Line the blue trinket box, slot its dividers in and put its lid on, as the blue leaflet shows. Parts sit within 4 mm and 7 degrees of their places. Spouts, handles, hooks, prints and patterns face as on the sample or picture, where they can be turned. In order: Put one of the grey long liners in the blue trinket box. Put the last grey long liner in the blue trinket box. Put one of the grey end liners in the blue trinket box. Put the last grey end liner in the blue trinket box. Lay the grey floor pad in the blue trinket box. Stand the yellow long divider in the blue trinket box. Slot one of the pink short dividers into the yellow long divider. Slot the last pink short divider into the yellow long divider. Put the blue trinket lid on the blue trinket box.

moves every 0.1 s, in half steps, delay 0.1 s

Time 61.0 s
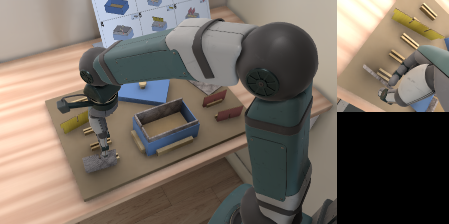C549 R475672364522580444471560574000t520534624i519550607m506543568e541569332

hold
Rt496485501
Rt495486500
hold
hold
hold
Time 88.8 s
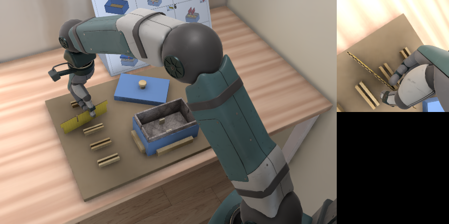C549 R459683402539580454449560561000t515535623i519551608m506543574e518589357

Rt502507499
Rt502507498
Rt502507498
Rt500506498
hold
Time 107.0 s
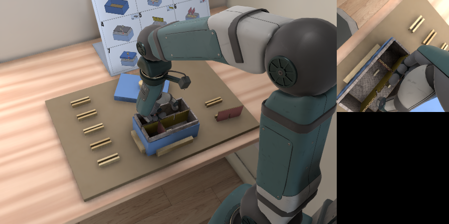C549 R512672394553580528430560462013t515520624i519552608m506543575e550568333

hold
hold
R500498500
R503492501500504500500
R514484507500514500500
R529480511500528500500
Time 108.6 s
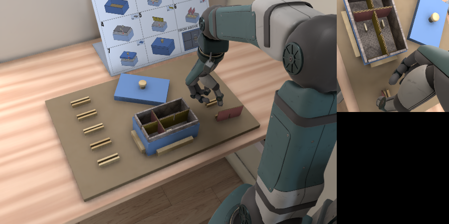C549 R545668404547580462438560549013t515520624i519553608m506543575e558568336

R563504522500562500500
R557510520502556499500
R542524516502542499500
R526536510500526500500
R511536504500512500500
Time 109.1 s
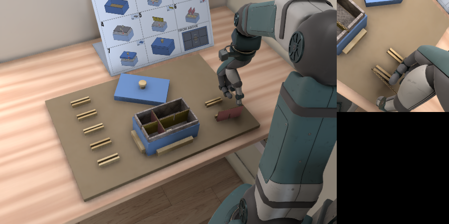C549 R558671409524580445468560573013t515520624i519553608m506543575e561569340

R503528501
R500514500
hold
hold
R497508499t500499500
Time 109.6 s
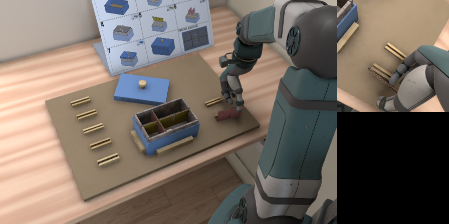C549 R560677409521580443472560575013t515520624i519553608m506543575e561570344

R497516499
R498522501
R499522498
R501518497
R501510497
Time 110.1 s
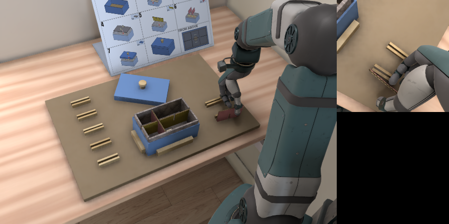C549 R559681409521580443472560574014t515519624i519553608m506543575e561570346

R500504500
hold
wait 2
Rt500504500
Rt499508499
hold
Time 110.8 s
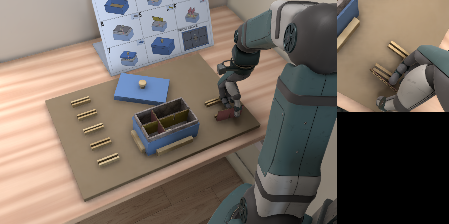C549 R559682409521580444472560575011t515523624i519553608m506543575e561571347

Rt499507499
Rt500507499
Rt501507499
Rt501507499
Rt502507499
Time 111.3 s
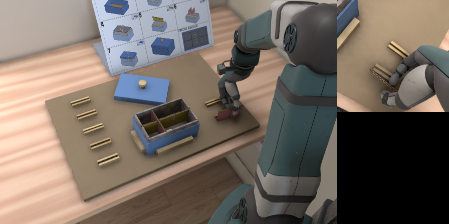C549 R559682409521580444472560575000t515533623i519553608m506543575e561571347

Rt502507499
Rt502507498
Rt502507498
Rt502507498
Rt502507498
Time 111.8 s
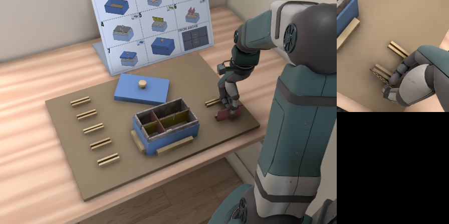C549 R559682409521580444472560575000t518541621i519553608m506543575e561571347

hold
R500498500i500499500
R500490500t501505498
R500478500
R500460500
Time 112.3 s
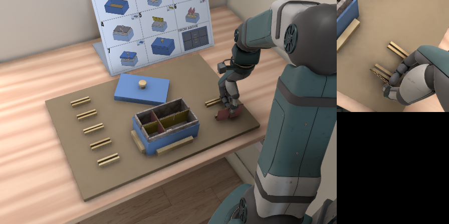C549 R559680409521580444472560575000t518543621i519554608m506543575e561570345

R500444500
R499430498500498500500
R495426498500494500500
R482440495500482500500
R470460492498466501500
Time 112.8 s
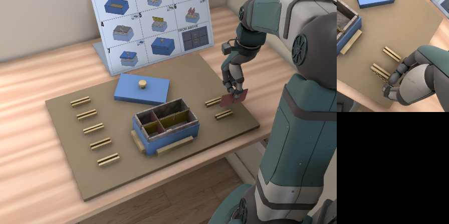C549 R558663408525580446467560573000t518543621i519554608m506543575e561568336

R457482489497452499500
R447496485500442500500
R443500482500436500500
R443502480500436500500
R443504480500436500500
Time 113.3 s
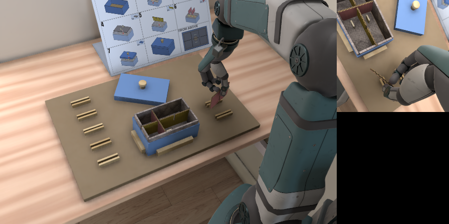C549 R546660405548580464437560549000t518543621i519554608m506543575e559567333

R443504480500436500500
R443502480500436500500
R445502481500436500500
R446502478500436500500
R446502478500438500500
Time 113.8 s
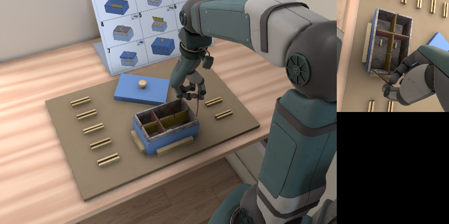C549 R530661401560580502420560498000t518543621i519554608m506543575e556567330

R449502479500440500500
R454502481500444500500
R466502487500458500500
R479502492500474500500
R490500498500488500500
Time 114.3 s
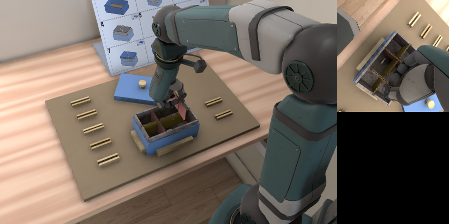C549 R518662397553580528429560463000t518543621i519554608m506543575e555567329

R497500499
hold
hold
R502502499
R500506500
R501512502497500499500
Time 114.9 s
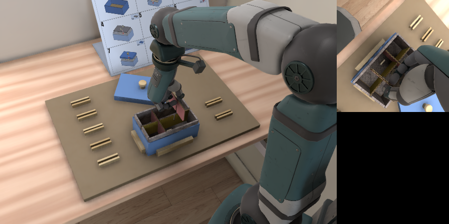C549 R518662397553580529429560463000t518543621i519554608m506543575e554567329

R501516502
R500516500
R499516498
R500516500
R498516501
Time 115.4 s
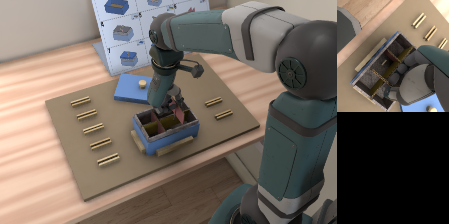C549 R518667397553580528430560462000t518543621i519554608m506543575e553567331

R497516499
R497516497
R497516499
R497514499
R497510499
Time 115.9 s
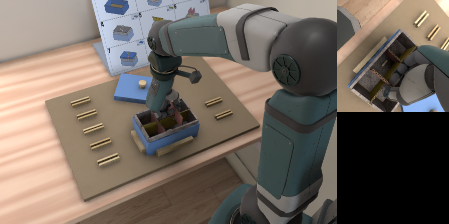C549 R517671397553580528430560462000t518543621i519554608m506543575e551568333

R500506500
hold
R500502500
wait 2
Rt503497499i500499500
Rt502497500i500499500
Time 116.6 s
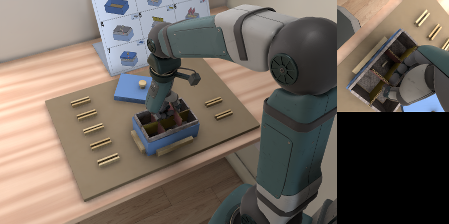C549 R517671397553580528430560462000t518542621i519554608m506543575e551568333

Rt501498499i500501500
Rt500498499i500501500
Rt500496500
Rt500495501
Rt500494501
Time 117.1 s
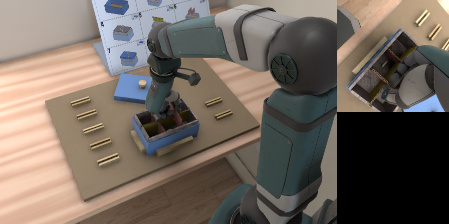C549 R517671397553580528430560462000t520537621i519554608m506543575e551568334

Rt501494501
Rt501494501
Rt501494500
Rt501494500
Rt500494500
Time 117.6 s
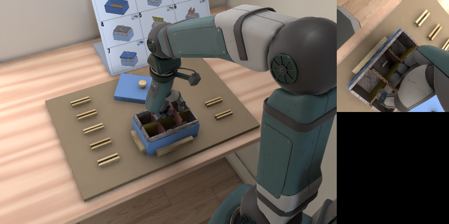C549 R517671397553580528430560462006t521528621i519554608m506543575e551568333

hold
R499496498
R497488499t500498500
R500476500t498498501
R506468504t496497502
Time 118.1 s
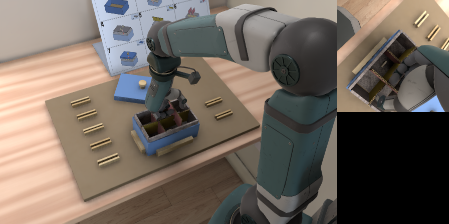C549 R517669397553580528430560462011t520523622i519554608m506543575e552568332

R518474511t496499502
R528488518501500502500t497499501
R525502515t498499501
R514512507500500500500
R505518502
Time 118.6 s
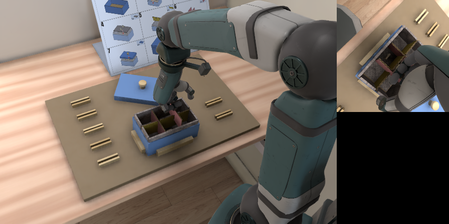C549 R522666400553580528430560462013t516520624i519554608m506543575e554567331

R501520502
R501522502
R503522501
R503518501
R500512500
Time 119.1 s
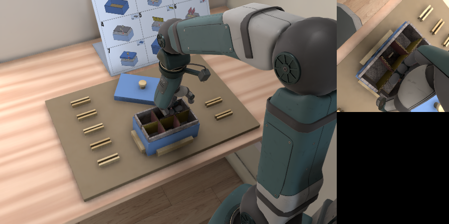C549 R522671400553580528430560462013t515520624i519553608m506543575e552568334

hold
Ri500501501
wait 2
R501496502
R497488503
R481480515
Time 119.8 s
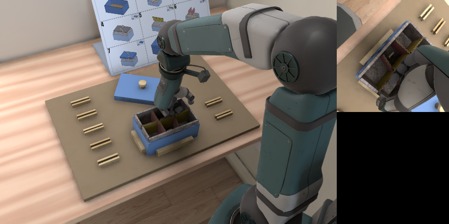C549 R522671401553580528430560462013t516520624i519553608m506543575e553568334

R463478530500498500500
R439486550500494500500
R423494563500494500500
R415504569500494500500
R417514569501492502500
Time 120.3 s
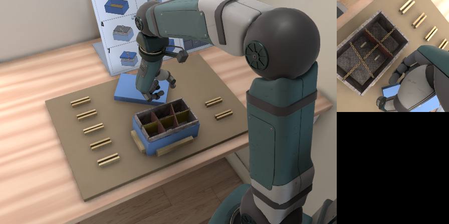C549 R505668414552580530431560459013t515520624i519554608m506543575e542573347

R423530563501492502500
R431542556501494502500
R450538540501496502500
R470528525
R486514513
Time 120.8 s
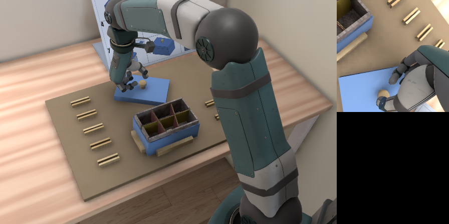C549 R489676427551580532433560456013t515520624i519554608m506543575e530584361

hold
R500500500
hold
R500500500500498500500t500481500i501494500m499495493
Rt500477501i501491500m499497490
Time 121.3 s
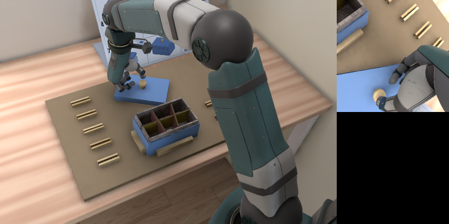C549 R489677428550580533433560456016t515517625i520553609m506542573e529584361

Rt500479500i501491500m499498491
Rt500485499i500491500m500500495
Ri499491499
Ri499493500
Ri500497502
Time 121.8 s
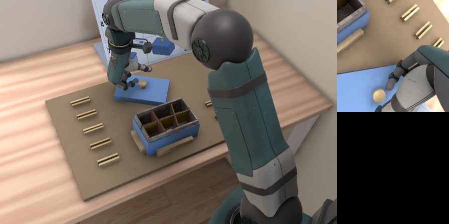C549 R489677428550580533434560456033t515491624i520538609m506540564e529584361

Ri500501504
Ri500503505
Ri500503505
hold
hold
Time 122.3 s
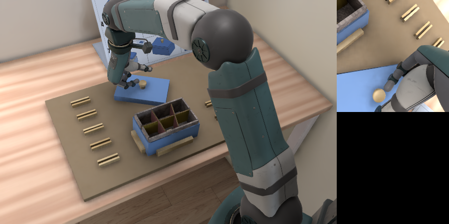C549 R489677428550580533434560456034t515491624i520541616m506540564e529584361

R500488500
R500474500
R500452500
R503436497
R514434487500502500500
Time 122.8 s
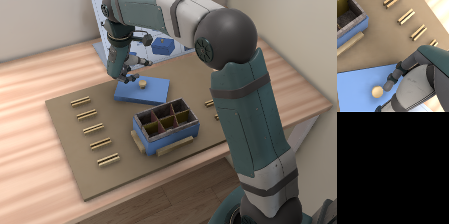C549 R489667428550580533433560456034t515491624i520541616m506540564e531582358

R529442476500504500500
R548456461500504500500
R564468447500506500500
R573476438500508500500
R575480437499508498500
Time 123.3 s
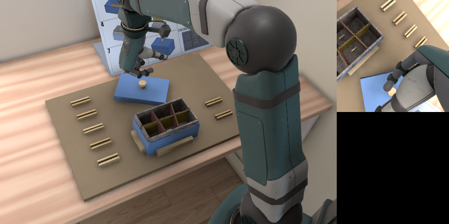C549 R503656416551580532431560459034t515491624i520541616m506540564e543572345

R571482439497506499500
R565482444497506499500
R549486458
R531492473500504500500
R514498487
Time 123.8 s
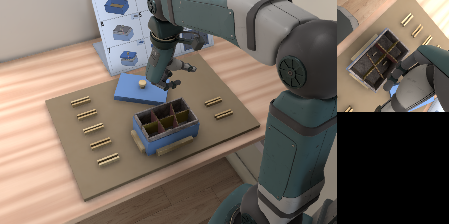C549 R518652403553580529429560462034t515491624i520541616m506540564e554567330

hold
hold
hold
Ri500501500
Rt517509502i501515507m500499505
Rt547538496i504547510m499504534
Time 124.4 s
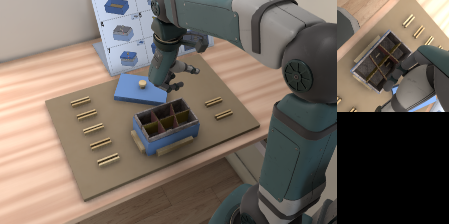C549 R518652402553580529429560463034t516491624i520542616m506540564e555567329

Rt558567478i505580496m499545561
Rt537585459i505581477m499604539
Rt497579454m499607503
Rt479551469i501521484m499569477
Rt485520488i500507493m500513492
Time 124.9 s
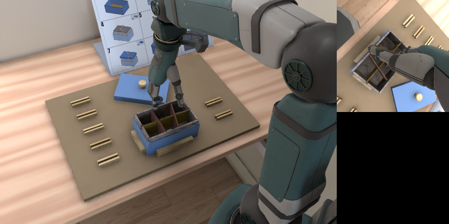C549 R518652402553580529429560463034t572590583i526637604m504640614e555567329

Rt497500501i497493507m500492506
Rt496487510i491463523m499453519
Rt487473512i491429527m500413497
Rt475462507i495423514m502414465
Rt468458495i499448502m503446452
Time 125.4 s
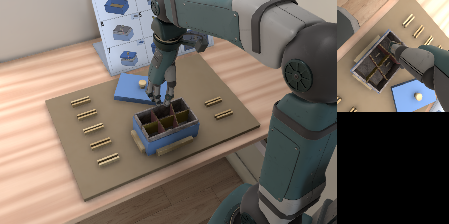C549 R518652402553580529429560463000t551583588i517590628m503576620e555567329

Rt476471492i500478497m502483468
Rt485482494i500492498
Rt493495496m500499494
R500502500t497498498
R502518499t498498499i500498499
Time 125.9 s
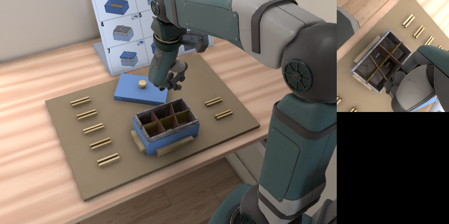C549 R518652402553580529429560463000t522546581i517550625m506544576e555567329

R503538501
R501554502
R499560503i500499500
R500556500i500500501
R500552500i500499500
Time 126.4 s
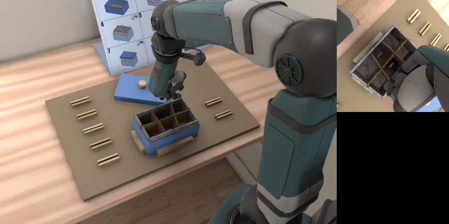C549 R519664403553580528429560463000t521544580i517548625m506543574e552568334

R500536500500500500500
R500522500
R497510499i500501500
R495504498
R493502499
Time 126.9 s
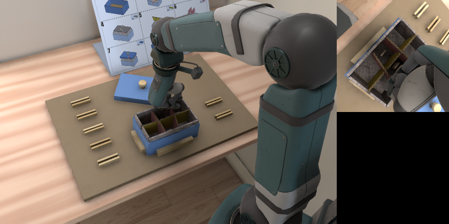C549 R518672402553580528429560463000t521544580i517546624m506543574e550569337

R493500499i500502501
R493500499i500502501
R493500499
R493500499
R495498498
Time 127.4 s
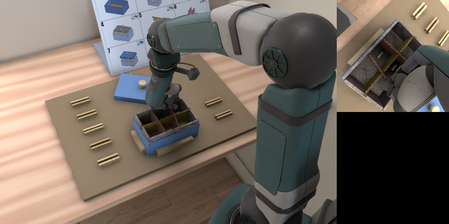C549 R516672402553580528429560463000t521544580i518547624m506543574e549569337

hold
R498500501
hold
hold
R503498501i499501500
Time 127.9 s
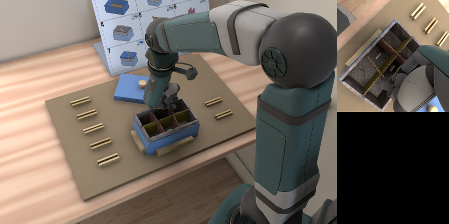C549 R516672402553580528429560463000t521544580i518547624m506543574e549569337

R505494502
R504480500
R500464500
R497446499i500502501
R497434499
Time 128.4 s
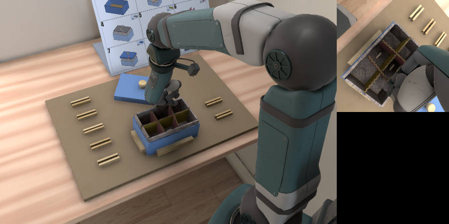C549 R516666402553580528429560463000t521544580i518546624m506543574e551568334

R499436498
R497448499
R498470501
hold
hold
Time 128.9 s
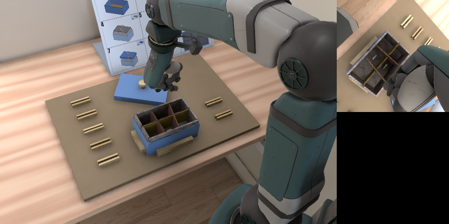C549 R516653402553580528429560463000t521544580i518548625m506543574e554567331

hold
Rt501514508i503510503m499497490
hold
Rt501507511i504509502
Rt499487518i502501500m500499497
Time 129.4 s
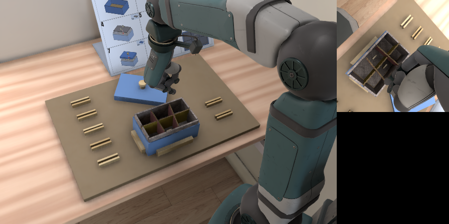C549 R516653402553580528429560463000t521553588i520561628m505541566e553567331

Rt499480519i501499500
Rt500486517i500501500
Rt500488513
Rt499489511i500502500
Rt499487510i501503500
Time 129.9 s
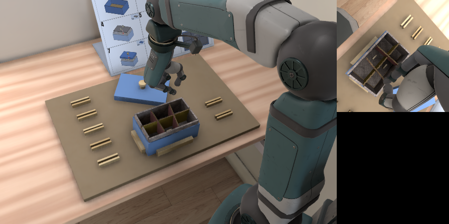C549 R516653402553580528429560463002t520532614i521558628m505540564e553567331

Rt498486509
Rt498487507i501505501
Rt498489506
Rt499489504
Rt499487502i500502500
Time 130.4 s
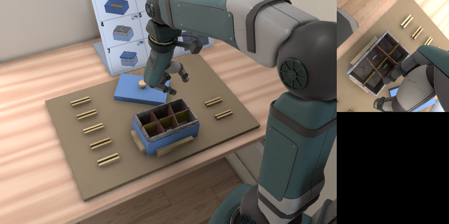C549 R516653402553580528429560463023t518512626i522559628m505540564e553567331

Rt498484499
Rt498483498i500502500
Ri500505501
hold
Ri500504501
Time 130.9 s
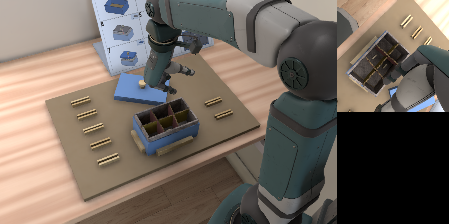C549 R516653402553580528429560463043t515492624i522560628m505540564e553567331

Ri500501500
hold
Ri500498499
Ri500496498
Ri500494498
Ri500493497
Ri499493497
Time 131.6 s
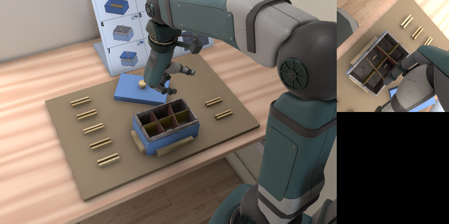C549 R516653402553580528429560463041t515491624i522554626m505540564e553567331

Ri499494497
Ri499495497
Ri500496497
Ri500496497
Ri500496496
Ri500496496
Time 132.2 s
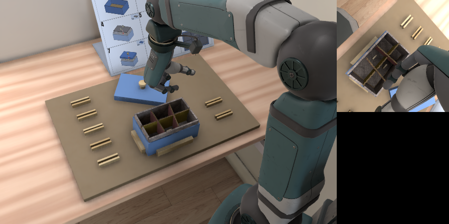C549 R516653402553580528429560463036t515491624i521545620m505540564e553567331

Ri500497497
R498502501
R489510509500498500500
R477520522
R459536541500496500500
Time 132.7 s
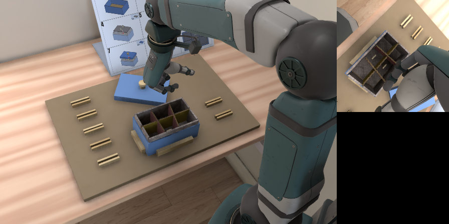C549 R514654403553580529430560462035t515491624i521541616m505540564e551568334

R443550554500494500500
R434558563500492500500
R432560564500492500500
R434558563501494502500
R439556559503494501500
